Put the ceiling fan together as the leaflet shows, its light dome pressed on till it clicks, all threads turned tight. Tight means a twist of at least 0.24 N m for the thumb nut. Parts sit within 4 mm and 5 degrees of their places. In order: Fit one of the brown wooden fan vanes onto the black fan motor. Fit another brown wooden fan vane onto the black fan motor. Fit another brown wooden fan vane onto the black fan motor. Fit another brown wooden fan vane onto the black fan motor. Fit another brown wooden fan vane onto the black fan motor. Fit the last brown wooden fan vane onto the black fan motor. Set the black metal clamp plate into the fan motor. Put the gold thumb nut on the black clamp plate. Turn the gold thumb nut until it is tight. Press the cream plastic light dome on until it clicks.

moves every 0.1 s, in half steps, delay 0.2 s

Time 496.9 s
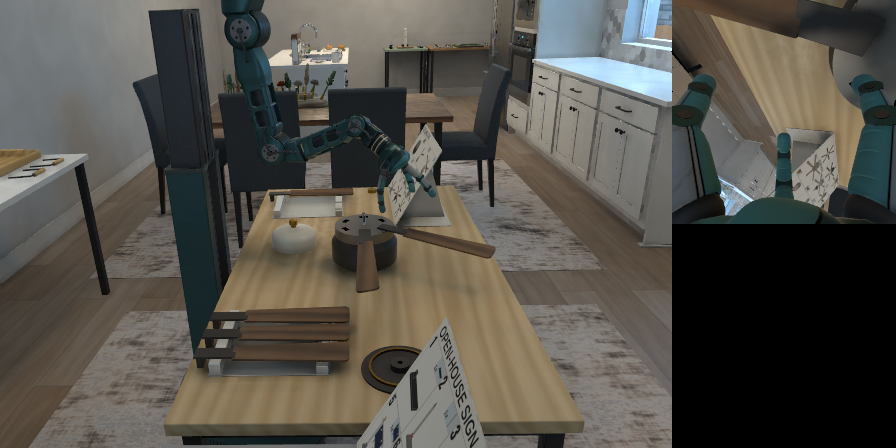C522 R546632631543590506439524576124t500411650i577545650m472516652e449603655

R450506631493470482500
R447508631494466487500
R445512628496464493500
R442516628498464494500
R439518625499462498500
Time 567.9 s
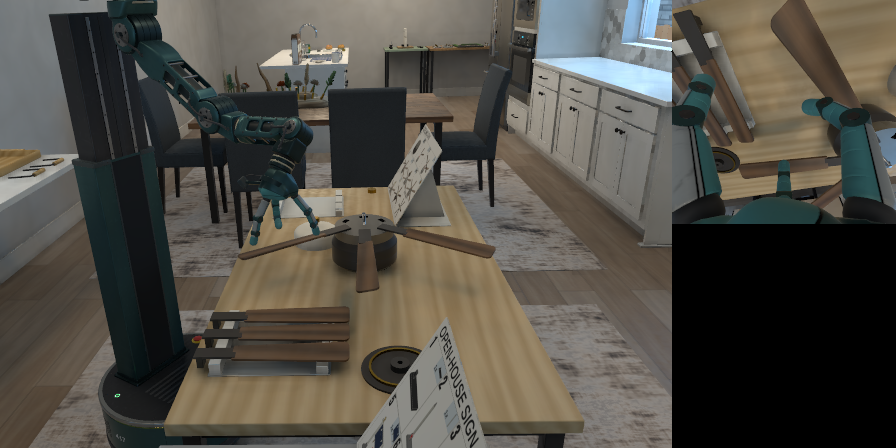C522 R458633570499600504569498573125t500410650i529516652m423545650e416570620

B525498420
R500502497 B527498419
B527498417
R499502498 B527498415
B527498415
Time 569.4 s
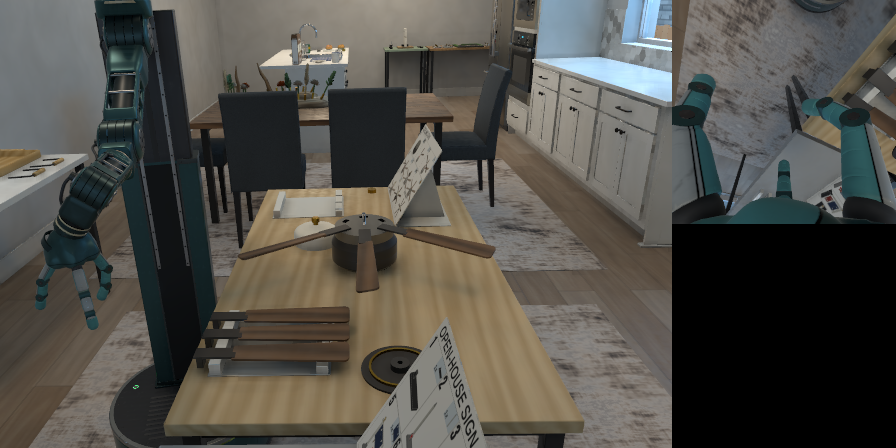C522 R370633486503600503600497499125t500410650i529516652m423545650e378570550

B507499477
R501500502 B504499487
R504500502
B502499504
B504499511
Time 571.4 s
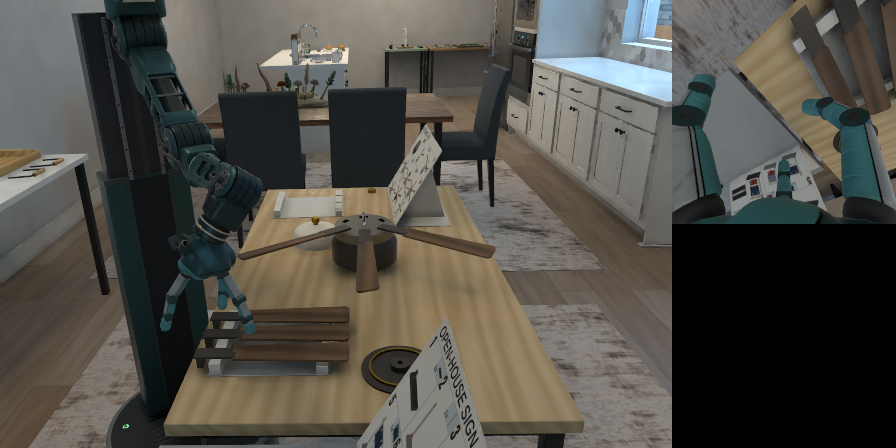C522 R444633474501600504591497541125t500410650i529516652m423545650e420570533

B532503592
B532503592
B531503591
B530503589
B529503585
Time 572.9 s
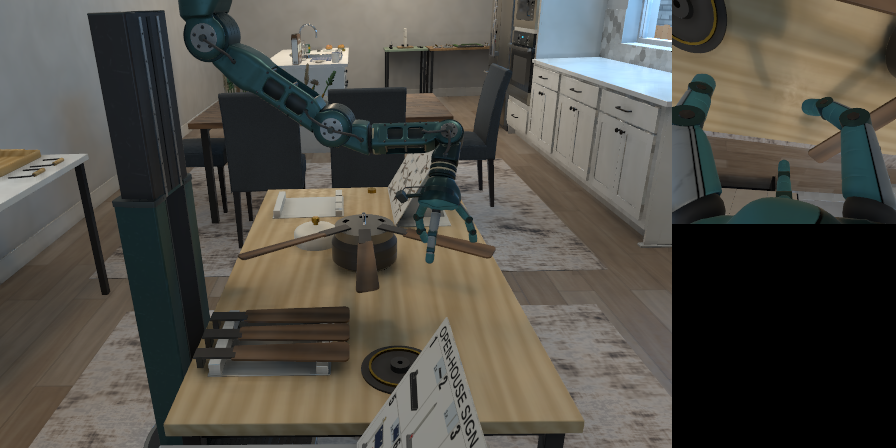C522 R554633550498600503531498595125t500410650i529516652m423545650e495570573

B508502522
B505502515
R499500498 B502501507
hold
hold
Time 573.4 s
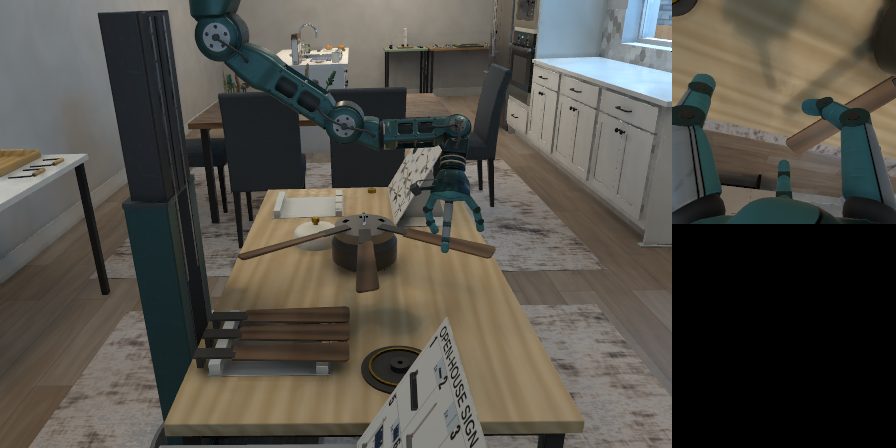C522 R561633562497600503523498597125t500410650i529516652m423545650e501569581

hold
hold
R500488497500504497500 B500500500
R499476490500508494500
R494474481501516486500
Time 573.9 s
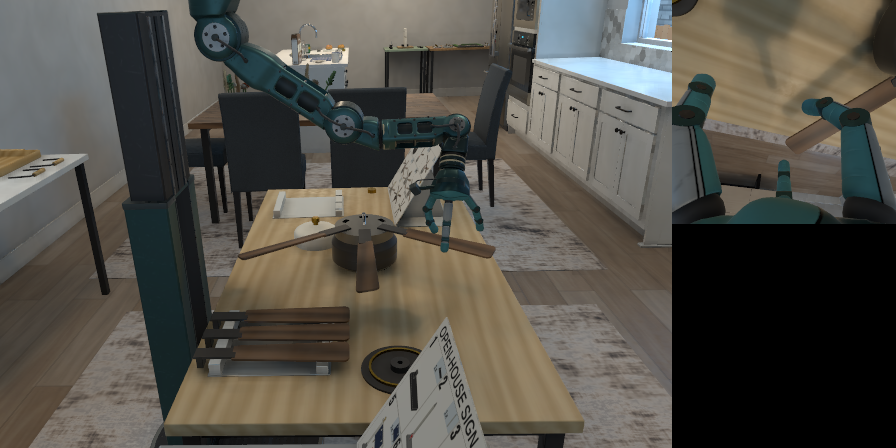C522 R561633562497600503523497597125t500410650i529516652m423545650e501570581

R486482472501526480500
R477496462502536472500
R469508453502544466500
R461518446504550462500
R454520444504554462500
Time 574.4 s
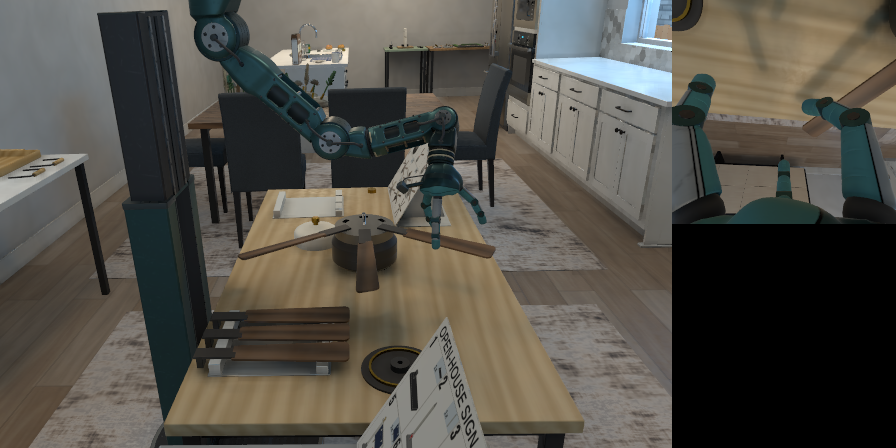C522 R558628555516599503543491590125t500410650i529516652m423545650e494578578

R448522444504556462500
R444522445505558464500
R441522445507558465500
R439522445508560469500
R435522447510560472500
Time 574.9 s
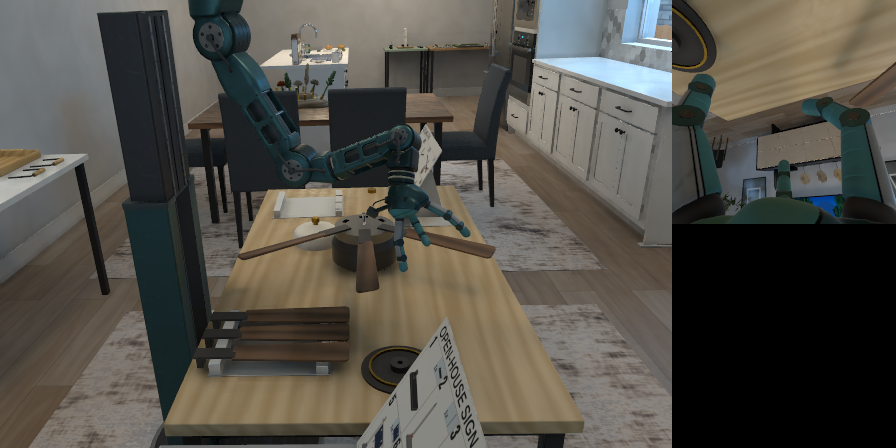C522 R546632540547587490574467558125t500410650i529517652m423545650e473593574

R433522447513562473500
R431522449516562473500
R430522450517562474500
R431520454520562477500
R431522457521562479500
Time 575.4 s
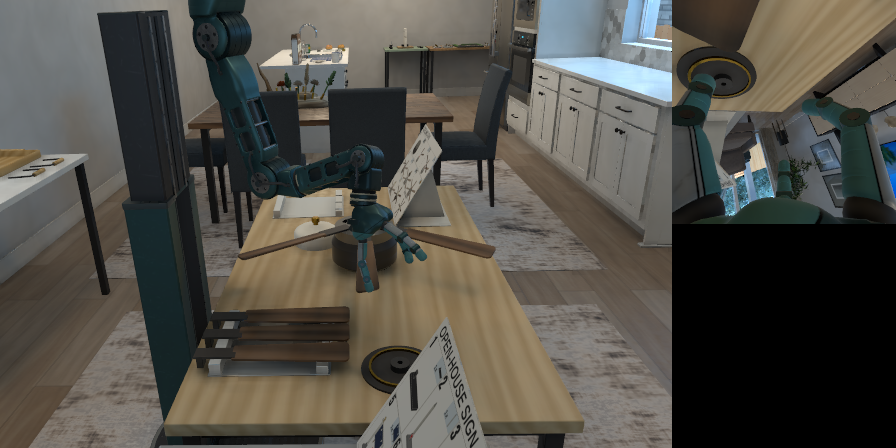C522 R529637525557576469581442508125t500410650i529517652m423545650e455601574

R429524461523562480500
R429524464524560482500
R433522469525560483500
R434524470525562483500
R437524473525562483500
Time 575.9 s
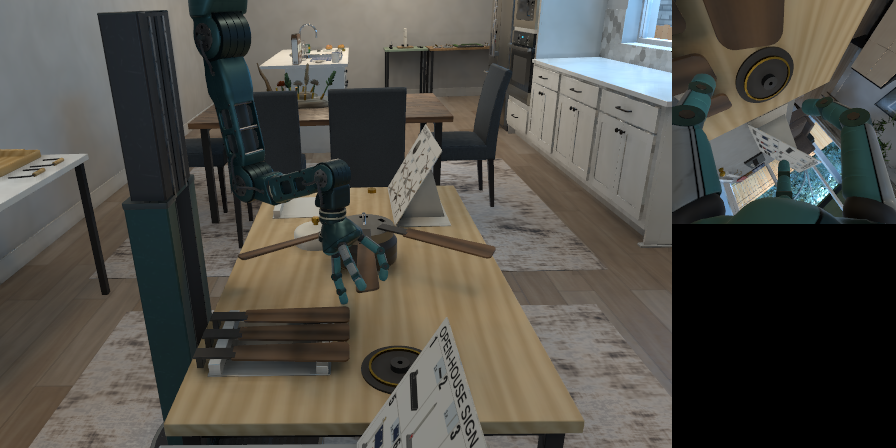C522 R512642515551573455562433460125t500410650i529517652m423545650e444603576

R438524475525562483500
R441524478524562485500
R439524479525562486500
R440524480526562488500
R440524480526562490500
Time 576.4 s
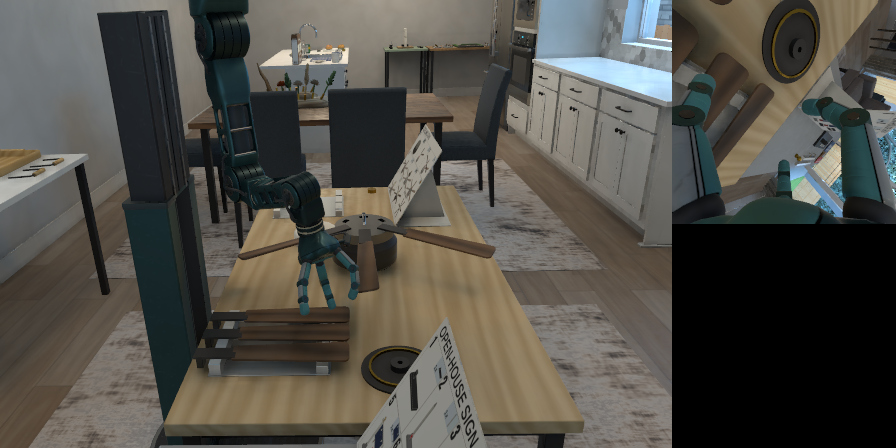C522 R493648508533579448511442419125t500410650i529517652m423545650e439604577

R443524481526562493500
R446522481527562495500
R445520482530562495500
R443520483533560498500
R443516483537558500500
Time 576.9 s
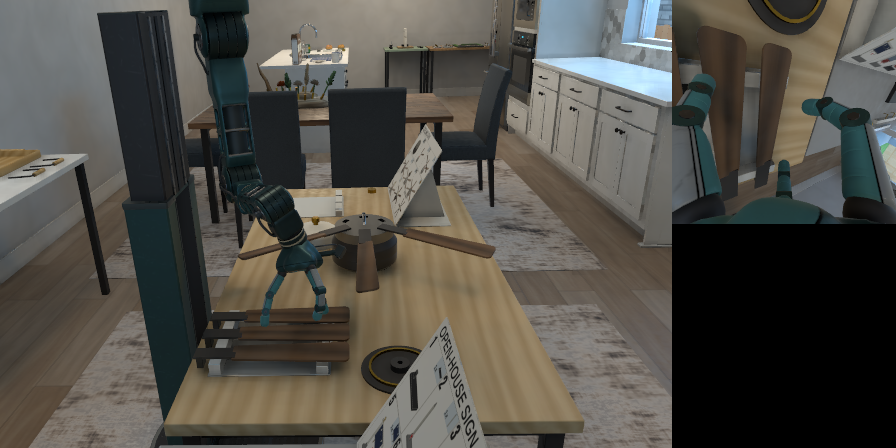C522 R477654503511589456459464416125t500410650i529517652m423545650e437604575

R444512485538554501500
R451510487535548501500
R457512490531540502500
R465518493527530503500
R472522495520522501500
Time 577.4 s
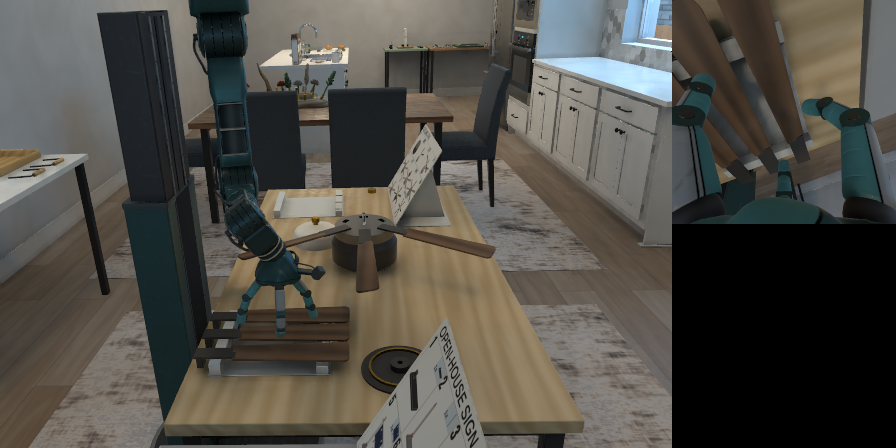C522 R464657501497598483425487436125t500410650i529517652m423545650e437601564

R485520498511512501500
R493514498506506500500
R499508498
hold
hold
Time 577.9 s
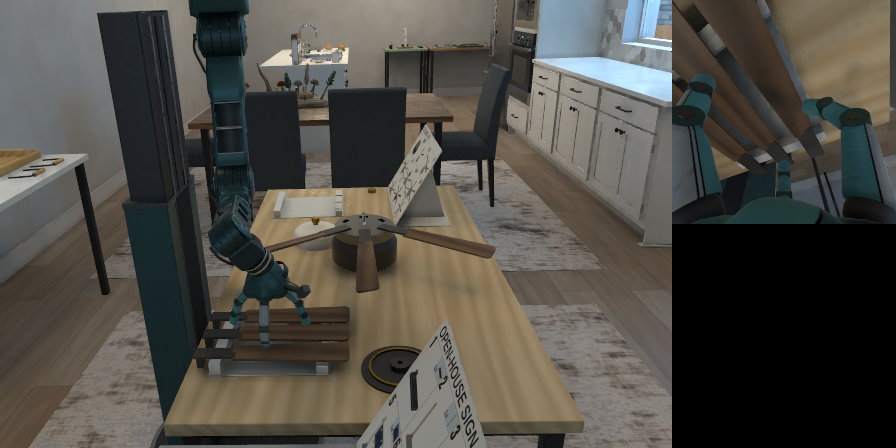C522 R457661500495600500414495449125t500410650i529517652m423545650e436599557

Rt500510502m506497502
Rt500513502m507496502
Rm507496501
Rm507496501
hold
hold
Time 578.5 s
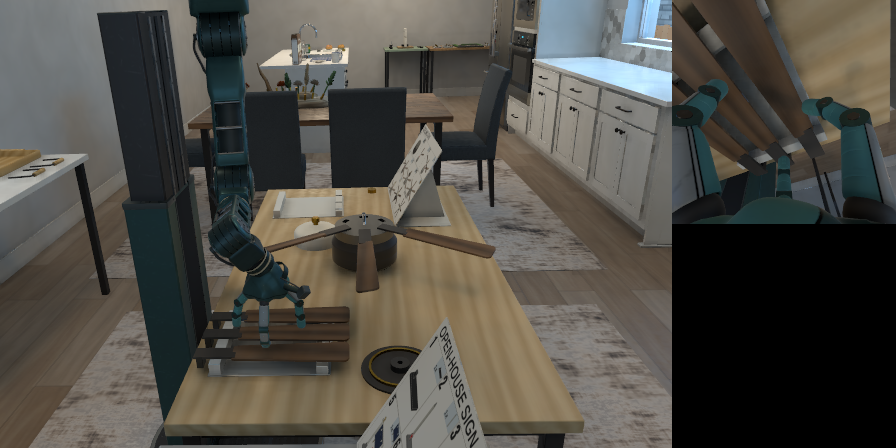C522 R457661500495600499414495449111t500422652i529517652m430540652e436599557

hold
hold
Rt500499500
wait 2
R499514498
R496528495
R495538494
R493542492
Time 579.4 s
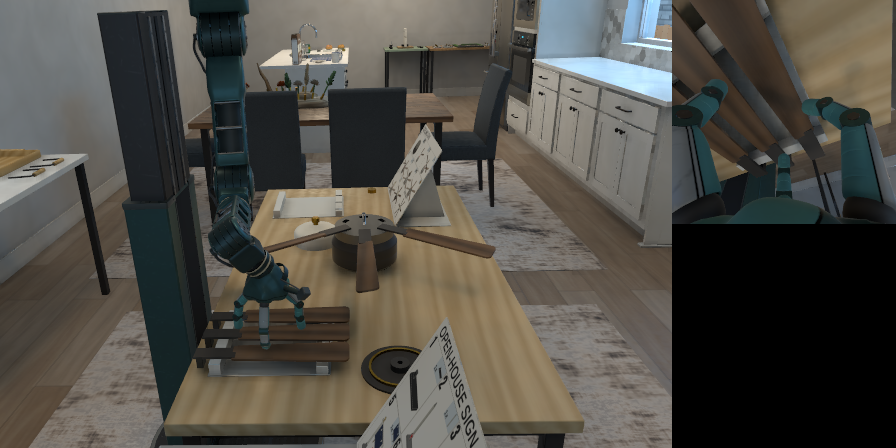C522 R457663500495600499414495449108t500422652i529517652m434538652e436599556

R495542491
R496536490499502498500
R498524491
R499512496
hold
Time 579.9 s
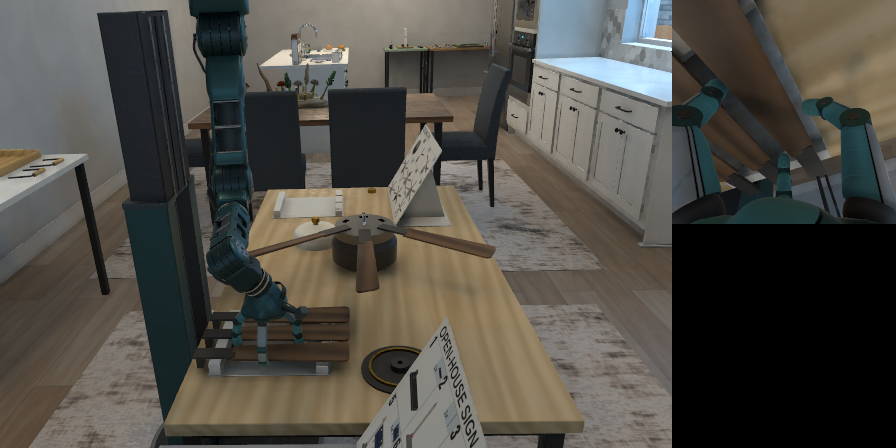C522 R456672498495600499414495449108t500422652i529517652m434538652e436598553

hold
hold
R500504500
hold
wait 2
Ri492495502
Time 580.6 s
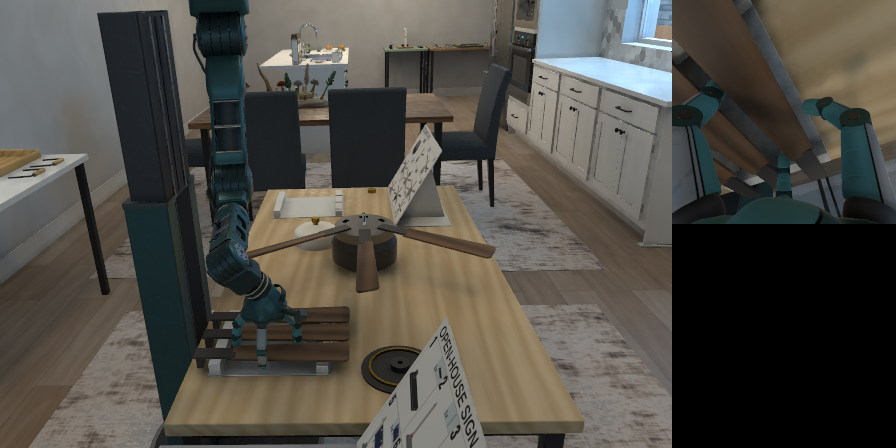C522 R456673497495600499414495449108t500422652i529517652m434538652e436598552

hold
Ri491495501
Ri489493499
Ri488493497
Ri487493497
Rt500496500i486492495
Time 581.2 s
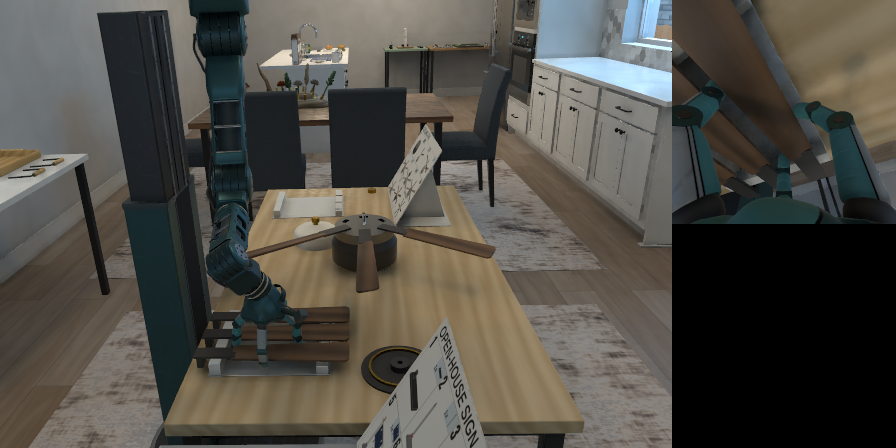C522 R456673497495600499414495449100t500421652i518510654m434538652e436598552

Rt500495500
hold
Rt500495500m502499501
Rm503498502
Rt500499500m504498502
R500500500
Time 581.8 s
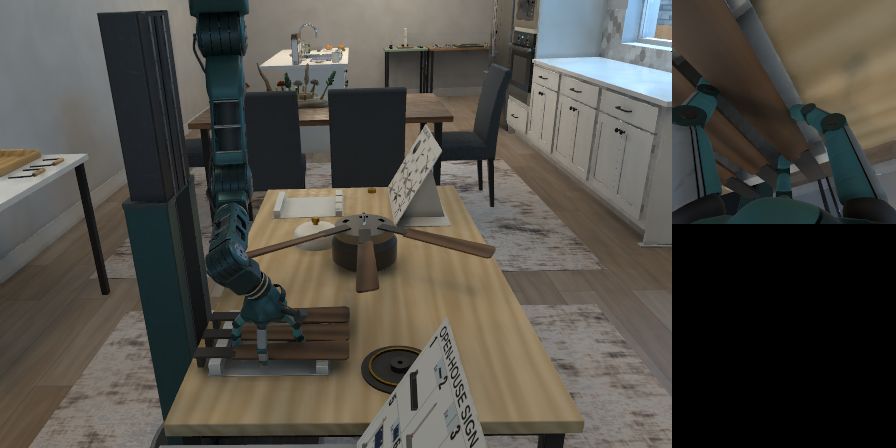C522 R456673497496600499414496450104t500413652i514508655m432539652e436598552

R500490500
R503474500
R509450508497498497500
R520434517493498492500
R537428537487496485500
R556430558482494479500
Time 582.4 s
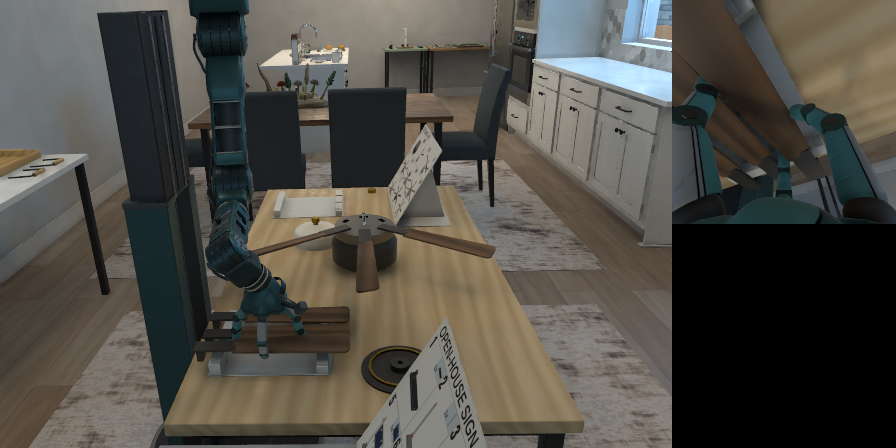C522 R457667498496600498414496449104t500412651i514508655m433539653e436599555

R569436575478490474500
R576442587475488471500
R580448595477486470500
R580450598481486472500
R578450599485484473500
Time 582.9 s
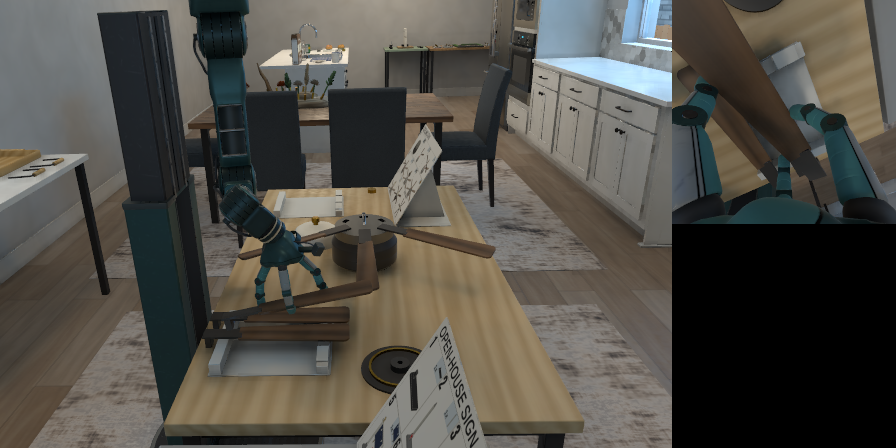C522 R472649513515597481417502444104t500412651i514508655m433539653e434604577

R577450600488482474500
R577452600493482474500
R575454601497480479500
R575456601500478482500
R575458604504478483500
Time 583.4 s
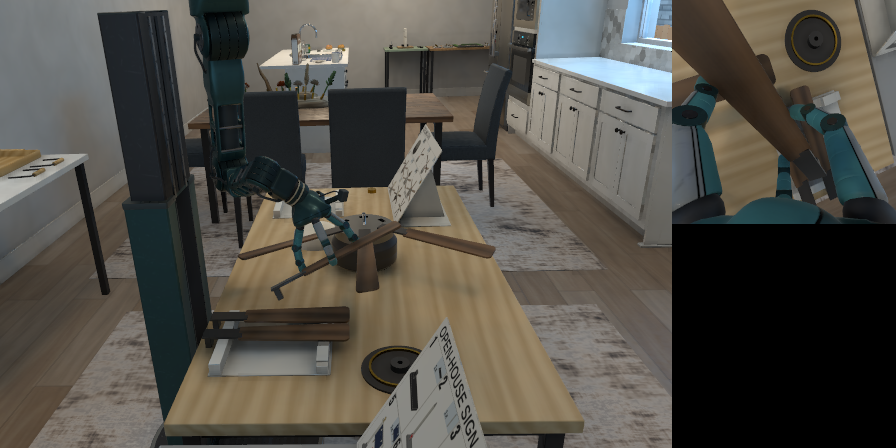C522 R493635539540587473428512432104t500412651i514508655m433539653e425603598

R577462606507478486500
R577466606508478491500
R579472609510480494500
R580476610511480498500
R580482613510482502500
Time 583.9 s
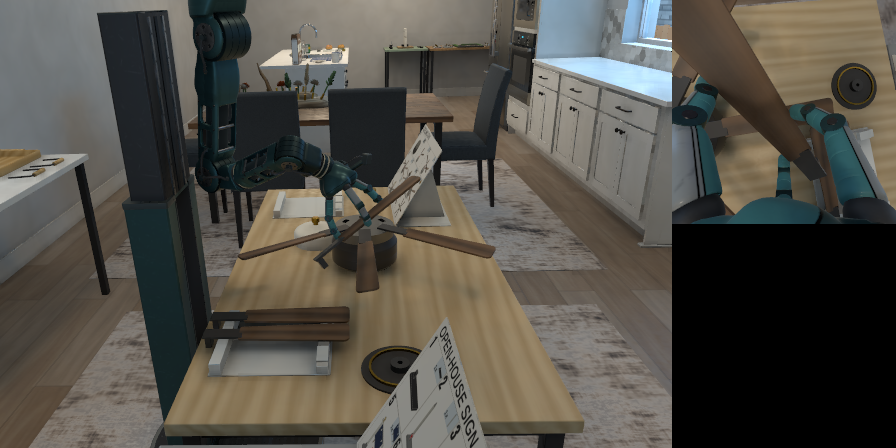C522 R513624567555582484444522420104t500412651i514508655m433539653e418603594

R579490614508484506500
R577498616508488512500
R576504617505490517500
R576512617503494521500
R576518620500496524500
